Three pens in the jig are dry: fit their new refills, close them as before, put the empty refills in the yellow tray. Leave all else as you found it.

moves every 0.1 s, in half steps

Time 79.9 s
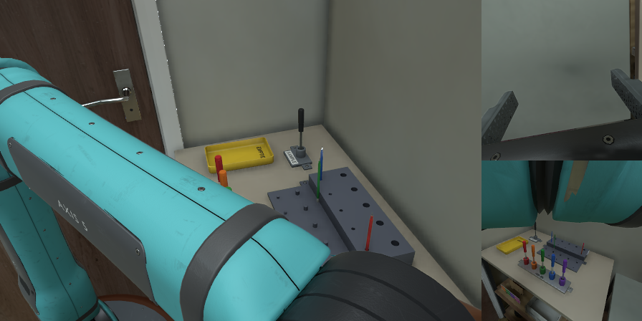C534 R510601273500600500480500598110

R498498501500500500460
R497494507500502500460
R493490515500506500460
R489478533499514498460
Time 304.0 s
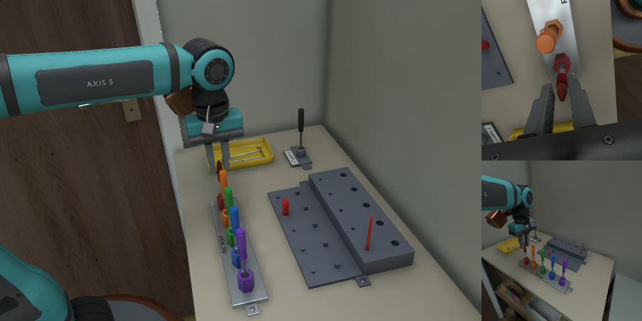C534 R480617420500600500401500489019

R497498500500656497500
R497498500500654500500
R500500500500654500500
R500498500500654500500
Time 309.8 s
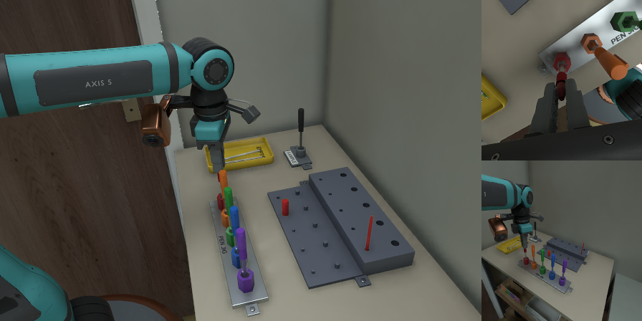C534 R480617420500600501493501400011

R499500498499400498508
R499500498499438498500
hold
hold
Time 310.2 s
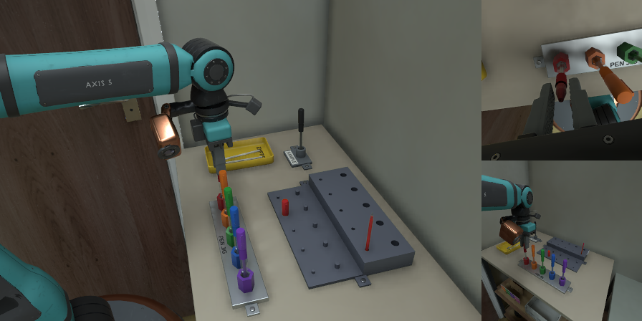C534 R480617420500600501528500404019

hold
hold
hold
R498498501500528500500
R498498501500560500500
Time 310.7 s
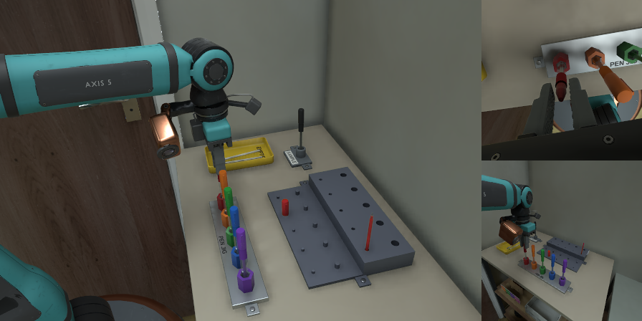C534 R480617420500600500523500403019

R498498501500600500500
R497498500500628500500
R499498498500644500500
R499498498500652500500
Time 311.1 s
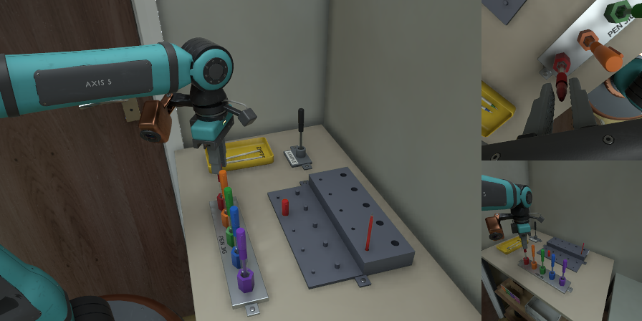C534 R480617420500600500458500409019

R499498498500654500500
R497498500502654499500
R497498500502654499500
R497498500502654499500
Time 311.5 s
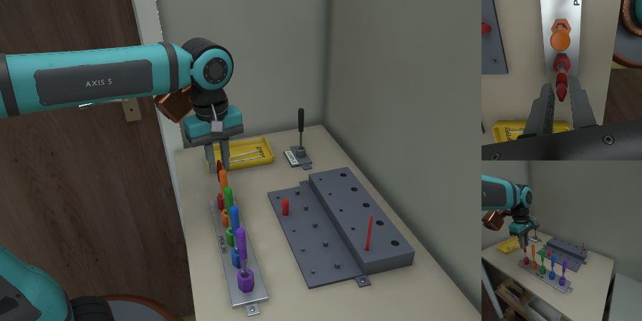C534 R480617420500600500405500469019

R499498498502656499500
R499498498502656499500
R497498500502656499500
R497498500500654500500
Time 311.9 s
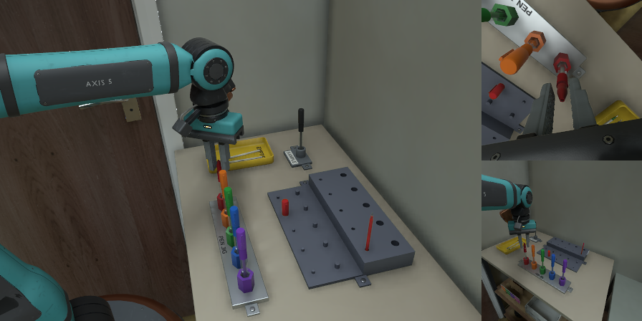C534 R480617420500600500413500550019

R497498500500654500500
R498498501500654500500
R497498500500654500500
R497498500499654498500
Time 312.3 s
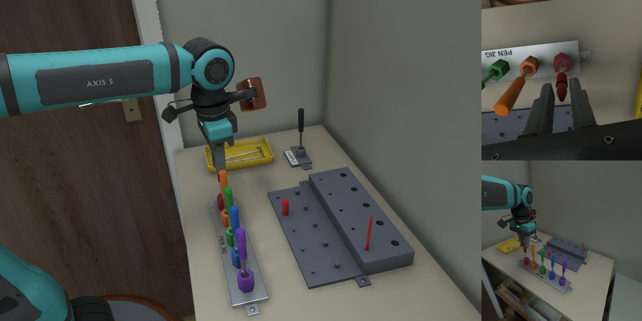C534 R480617420499600500478500598019

R499498498499654498500
R499498498499656498500
R498498501499656498500
R498498501500656500500
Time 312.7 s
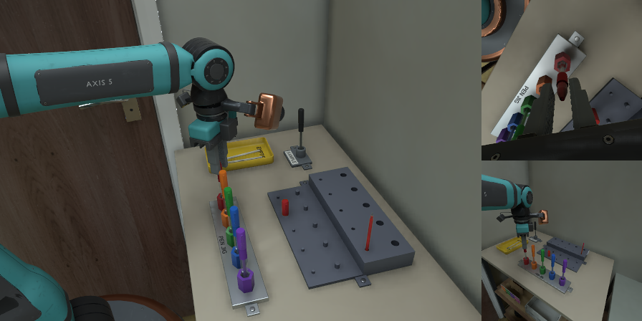C534 R480617420500600500557500582019

R498498501500654500500
R497498500500654500500
R499498498500654500500
R497498500498654501500
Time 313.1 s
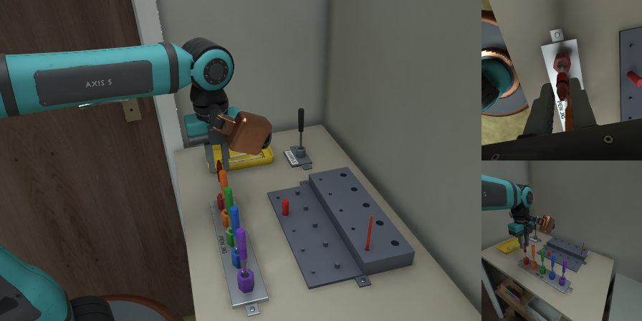C534 R480617420500600501599500513019

R499498498498656501500
R498498501498650501500
R499498498500630500500
R498498501500600500500
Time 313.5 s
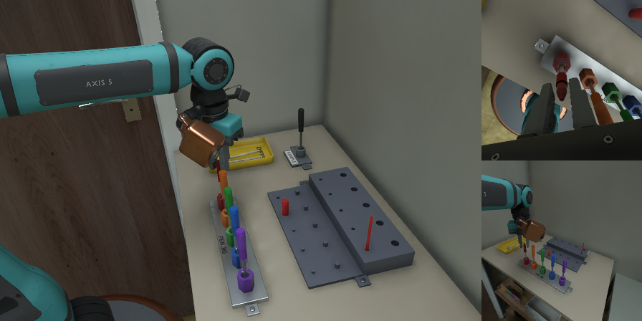C534 R480617420500600500580500440019

R497498500500562500500
hold
hold
R499498498500502500490
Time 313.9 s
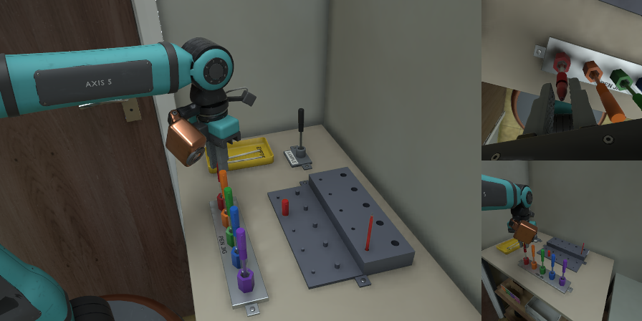C534 R479617420500600500566500425019

hold
hold
hold
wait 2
R499498498500472500500
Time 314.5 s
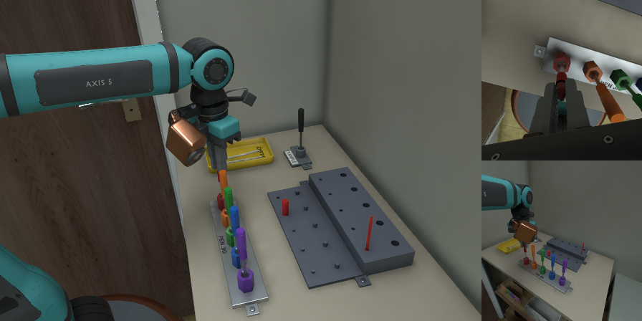C534 R480617420500600500567500426011

R497498500500440500500
R497498500500400500500
R497498500500374500500
R497498500500356500500
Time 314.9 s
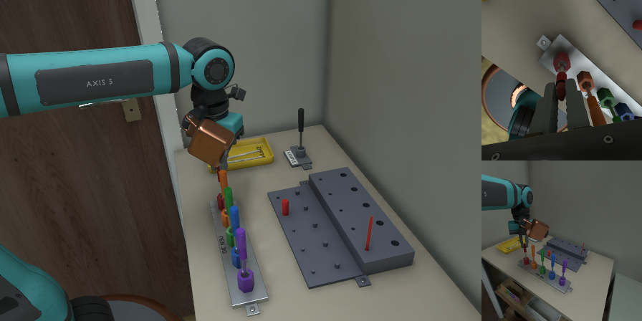C534 R480617420499600500594501467011

R497498500500348500500
R497498500502346499500
R497498500502346499500
R497498500502346499500
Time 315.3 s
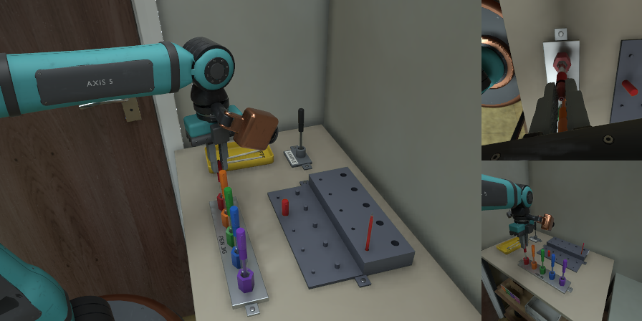C534 R480617420499600500588501547011

R497498500500344500500
R497498500500344500500
R497498500500344500500
R497498500502346499500
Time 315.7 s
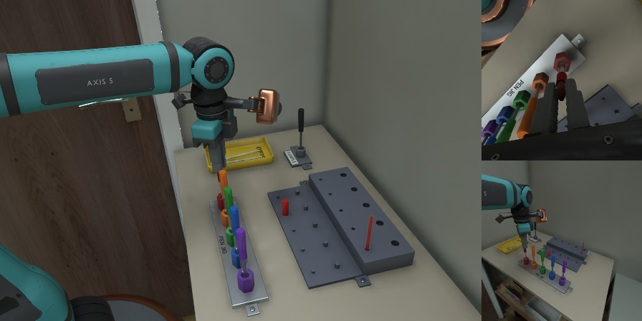C534 R480617420500600499524501597011

R497498500502346499500
R497498500500346500500
R497498500500344500500
R499498498501344502500
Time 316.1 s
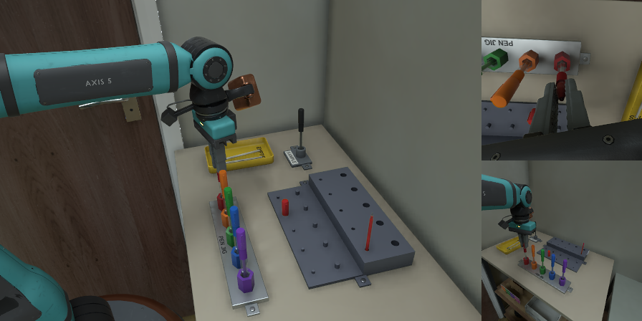C534 R480616421501600499454501589011

R499498498501344502500
R499498498501346502500
R499498498500346500500
R499498498500346500500
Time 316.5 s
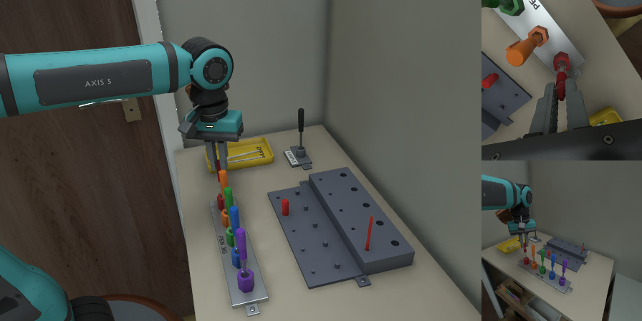C534 R480616421500600500401500516011

R499498498500344500500
R499498498498344501500
R499498498500346500500
R499498498499346498500
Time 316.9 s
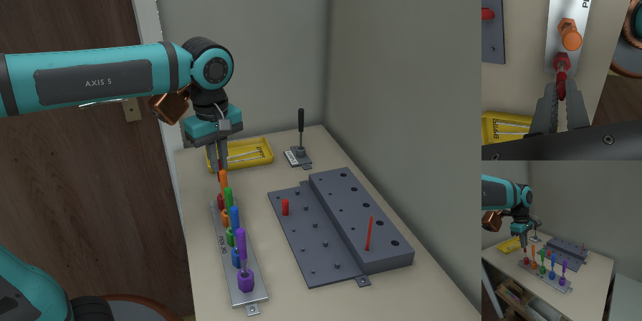C534 R480616421500600501422500437011

R499498498500346500500
R499498498499344498500
R499498498499350498500
R499498498499372498500
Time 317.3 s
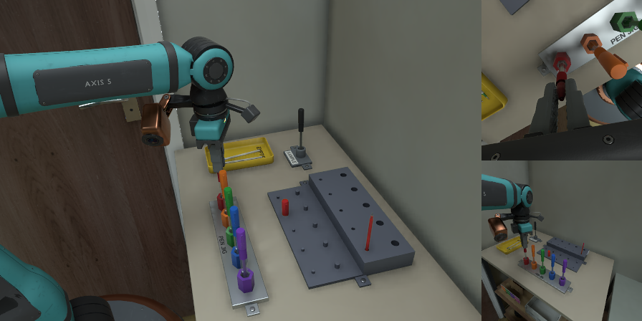C534 R480616420500600501493501400011

R499498498499400498508
R499498498497438500500
hold
hold
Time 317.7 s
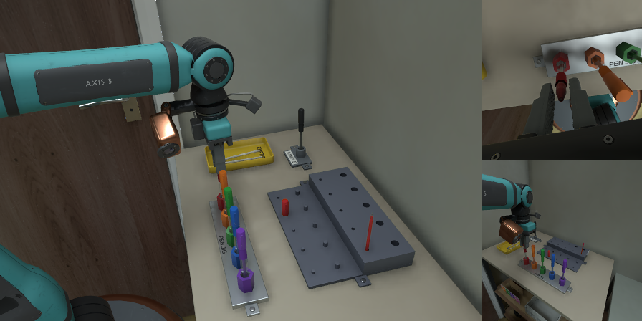C534 R480616420500600500527500404019

R497498500500498500500
hold
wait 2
R498498501500528500500
R498498501500560500500
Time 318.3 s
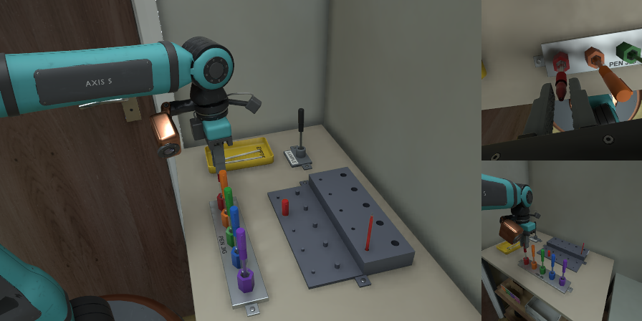C534 R480616420500600500528500404019

R498498501500600500500
R499498498500626500500
R499498498500644500500
R499498498500652500500
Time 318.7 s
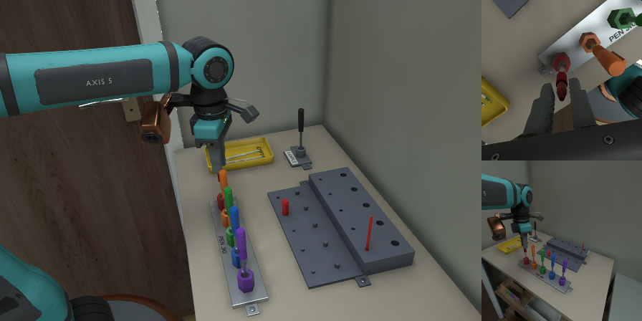C534 R480616420500600500468500405019

R497500500502654499500
R497500500502654499500
R497498500502654499500
R499498498500656500500
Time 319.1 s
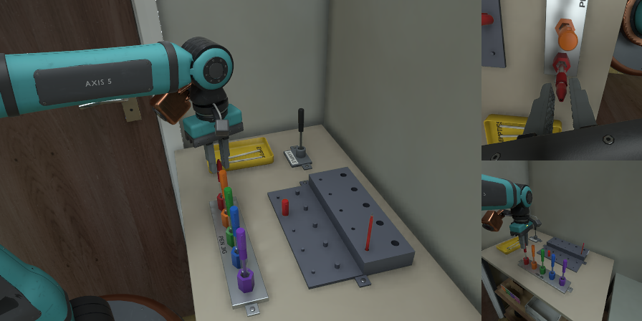C534 R480616420500600500409500459019

R499498498500656500500
R499498498500656500500
R497498500502654499500
R497498500502654499500
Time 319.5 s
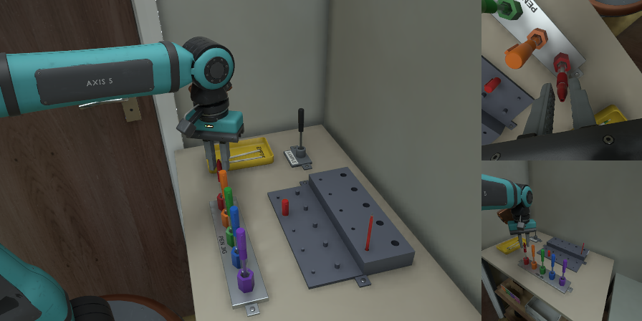C534 R480616420500600500405500531019

R497498500499654498500
R497498500499654498500
R498498501499654498500
R498498501500656500500
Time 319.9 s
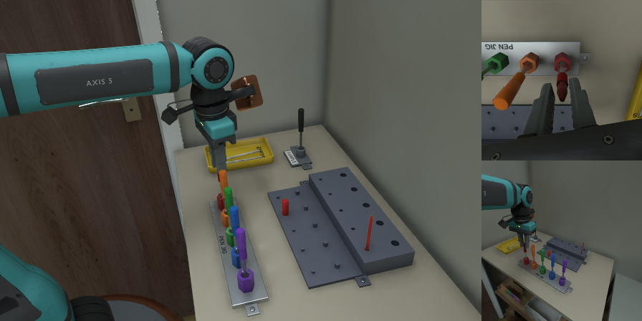C534 R480616420500600500468500595019

R497498500500656500500
R499498498500656500500
R499498498499654498500
R499498498499654498500
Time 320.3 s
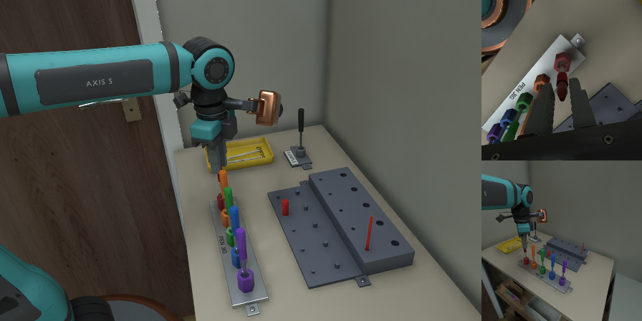C534 R480616420499600500549500587019

R498498501499654498500
R498498501500654500500
R498498501500656500500
R497498500500656500500
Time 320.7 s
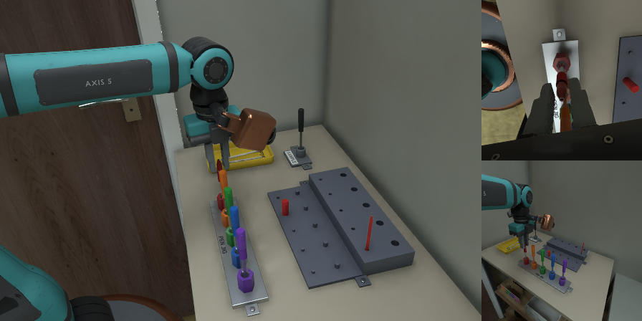C534 R480616420500600500597500523019

R497498500498656501500
R497498500498650501500
R499498498500628500500
R500498500500598500500
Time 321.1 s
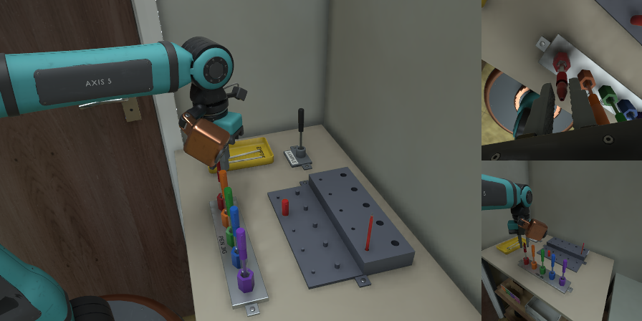C534 R480616420500600500584500446019

R499498498500562500500
hold
hold
R497498500500502500490
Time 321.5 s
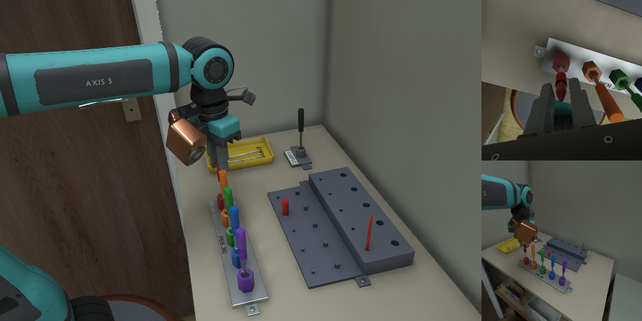C534 R480616420500600500566500425019

hold
hold
hold
hold
hold
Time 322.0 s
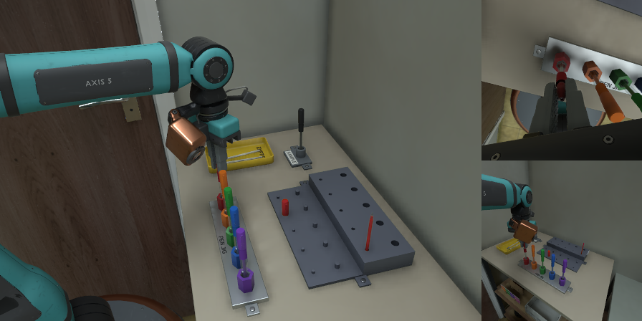C534 R480616420500600500567500425011

R497498500500474500500
R497498500501444502500
R497498500501408502500
R497498500500382500500
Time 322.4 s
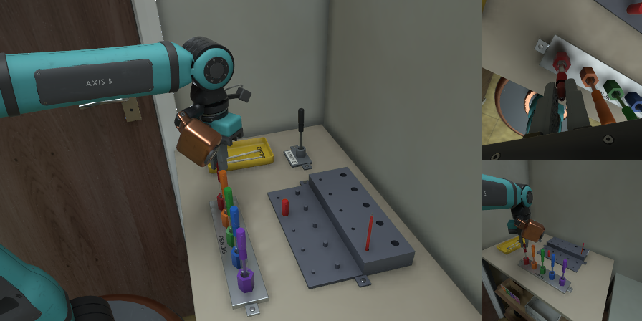C534 R480616420499600500586501448011

R499498498500366500500
R499498498500360500500
R497498500500358500500
R497498500500356500500
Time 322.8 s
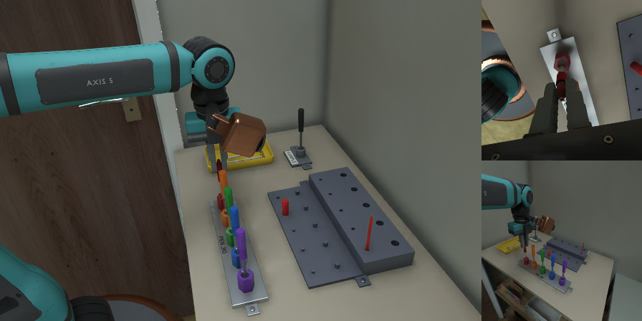C534 R480616420499600500598501520011

R497498500502356499500
R497498500502356499500
R497498500502356499500
R497498500500356500500
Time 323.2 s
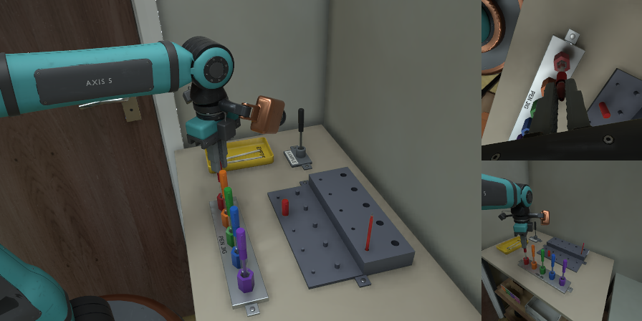C534 R480616420500600500556500583011

R497498500500356500500
R499498498500358500500
R499498498500358500500
R499498498500356500500
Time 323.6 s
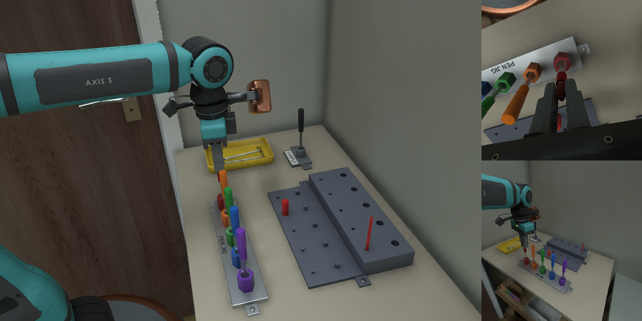C534 R480616420500600499483501599011

R499498498500356500500
R497498500500356500500
R497498500501356502500
R499498498501356502500
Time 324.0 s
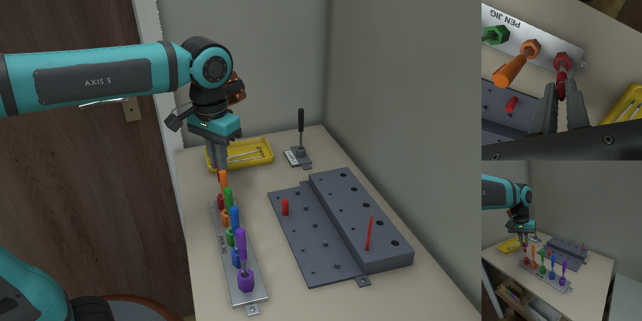C534 R480616420501600500419501558011

R499498498500356500500
R499498498500358500500
R497498500500358500500
R497498500498360501500
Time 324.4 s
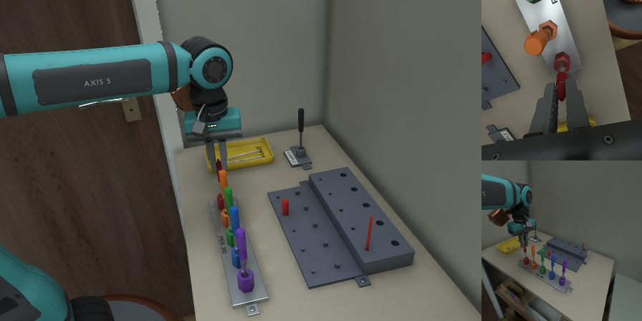C534 R480616420501600500401501486011

R497498500498380501500
R500498500500408500500
R500494500500444500500
R500492500
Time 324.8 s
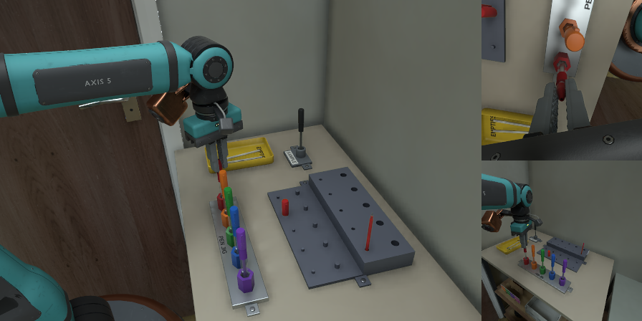C534 R480616420500600500419500441011

R497492500
hold
hold
R497496500500500500500
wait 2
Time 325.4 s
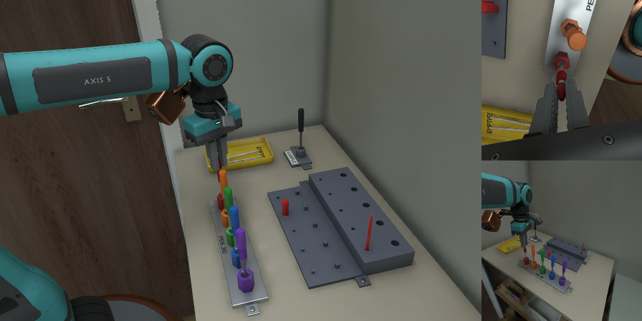C534 R480615421500600500421500439011

R499484498
R499468498
R503444500
R511428502500504500500
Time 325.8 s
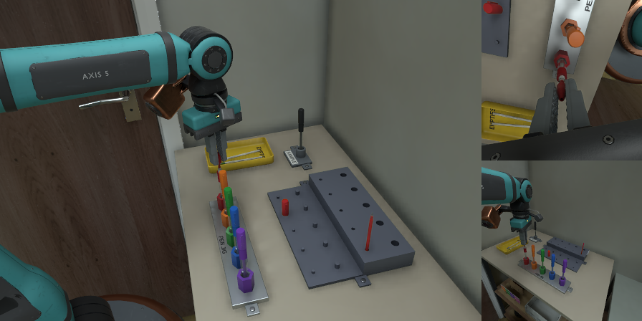C534 R480612420500600500421500439011

R535434507500514500500
R561452513500526500500
R590474519500538500500
R607492522500546500500
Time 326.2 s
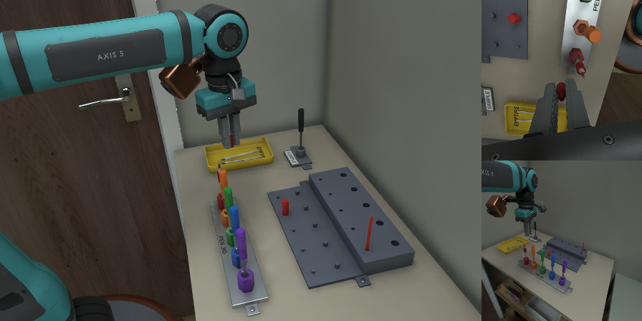C534 R489603423500600500413500450011

R615516524500550500500
R612542523500548500500
R594578519499540498500
R572610515499532498500
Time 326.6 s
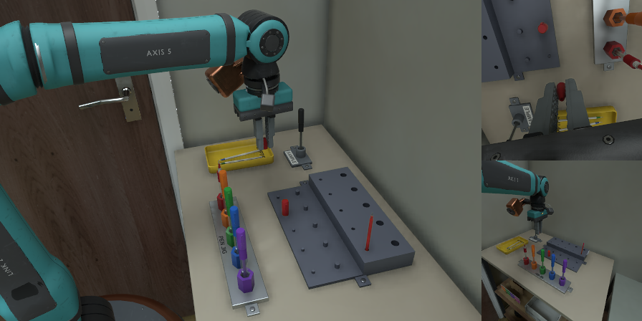C534 R506610426499600500404499473011

R544632510500520497500
R525642504500512497500
R511636502
R502624499
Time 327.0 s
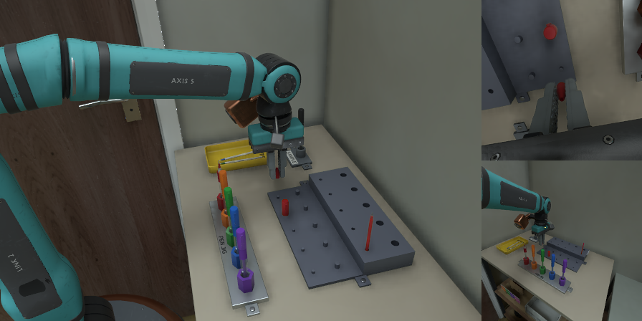C534 R511631427500600500402500480011

R499596498
R499568498
R499542498
R499528498500500500511
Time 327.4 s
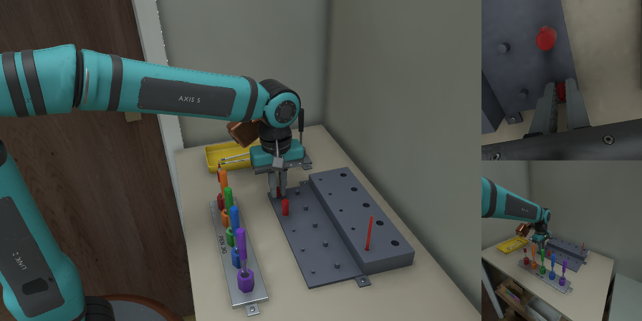C534 R511643427501600500402500480011

R497516500
hold
hold
hold
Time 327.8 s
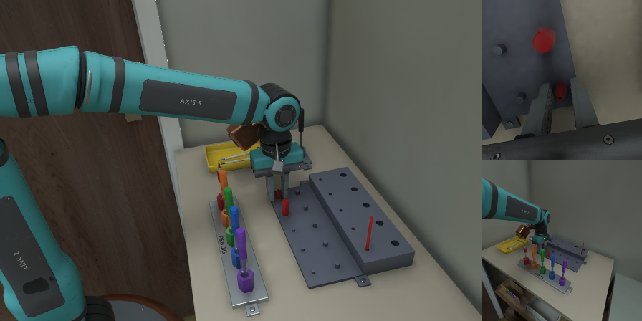C534 R511645427500600500402500480022

hold
hold
hold
hold
R499482498
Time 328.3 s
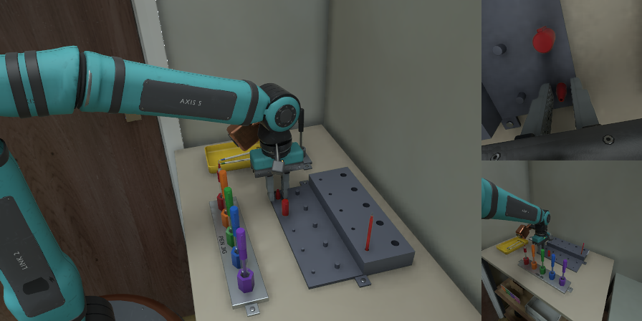C534 R511645427500600500402500480022

R499462498
R499426498503502500500
R496394498506504501496
R489370498513510501500
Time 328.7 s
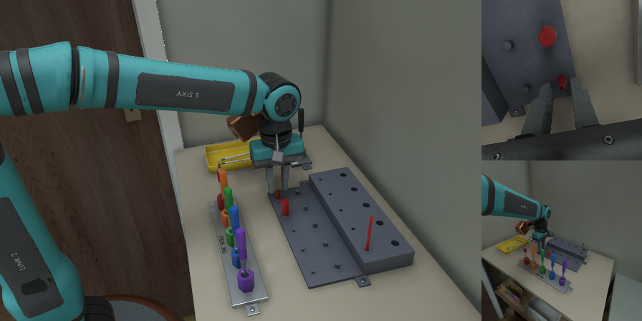C534 R511636427500600501402500481018

R479362495521516502500
R471370494530524504500
R465382493537530503500
R463404492540532504500
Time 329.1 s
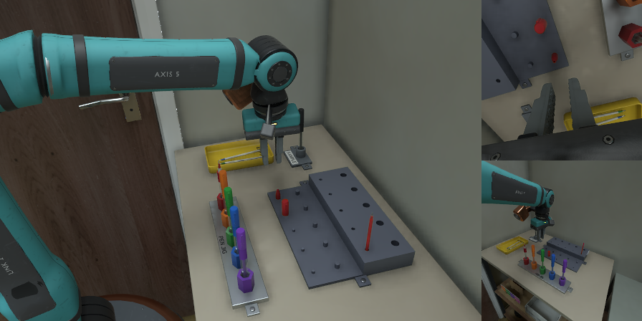C534 R508616426500599514400501492018

R460426492543534501500
R460450492543534499500
R460468492545534497500
R460480492544534496500
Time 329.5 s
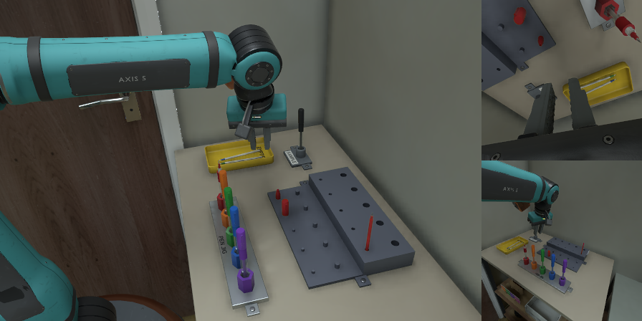C534 R502607425504593536401500510018

R463488492543534494500
R463492492540534491500
R461494491541534488500
R460494492541534485500
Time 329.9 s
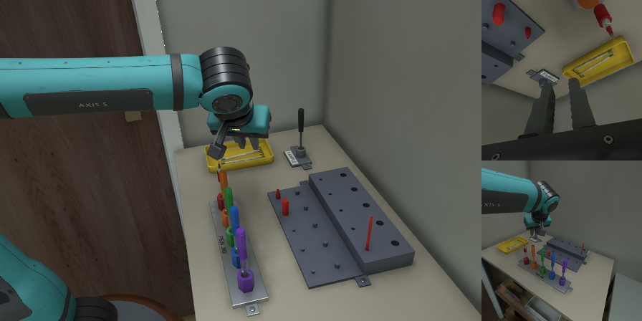C534 R496605424515583554404500528018

R460494492540534484500
R460494492540534484500
R460494492539534482500
R460494492538534481500
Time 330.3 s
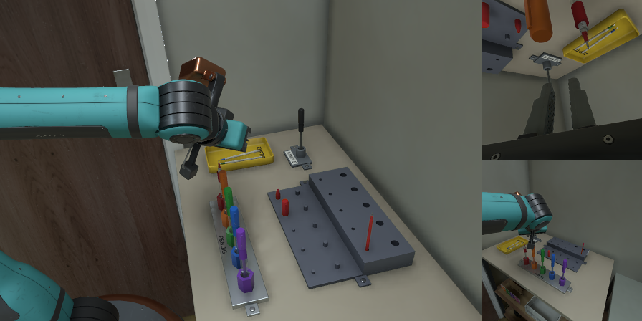C534 R490605423533567566411499545018

R460494492535536477500
R461494491534536476500
R461496491534534476500
R465504493531530475500
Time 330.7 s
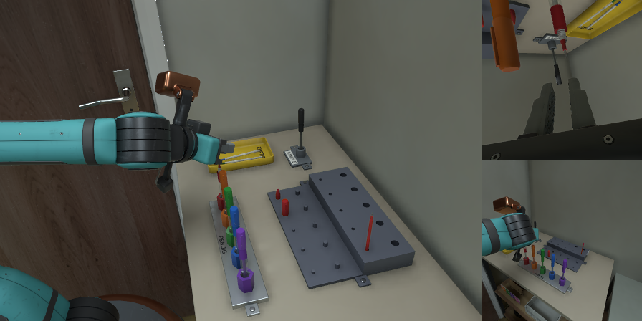C534 R485604422550552569419500559018

R471516494527526479500
R479532495518520484500
R489544495510512490500
R496548498
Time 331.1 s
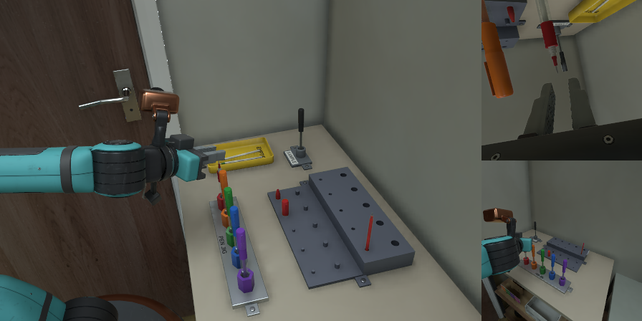C534 R480607421565535568428499570018

R499546498
R500532500
hold
hold
